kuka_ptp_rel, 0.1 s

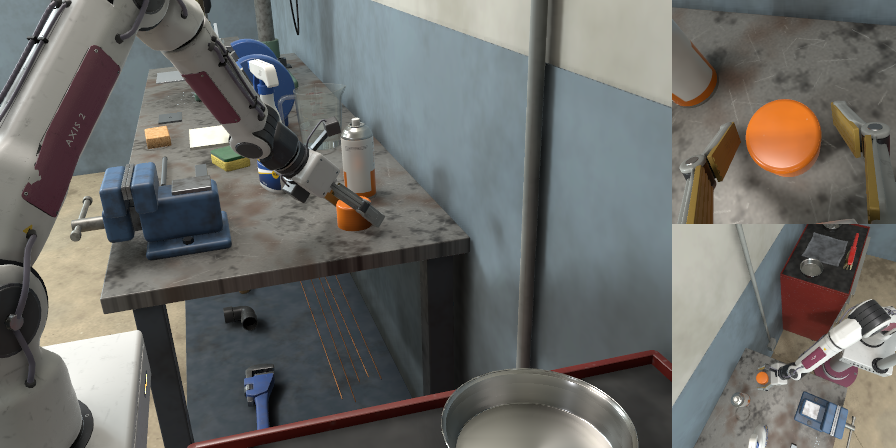R joints -51 41 101 -100 18 -60, 528 483 26, 64 28 -72, 41 -91 0, 96. Camera 283 -650 521, 16 90 -41, 98 -21 -8

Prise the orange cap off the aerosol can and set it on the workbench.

PTP_REL {A1 -0.05, A2 -0.21, A3 0.12, A4 0.31, A5 0.01, A6 -0.28}
GRIP(95.5)
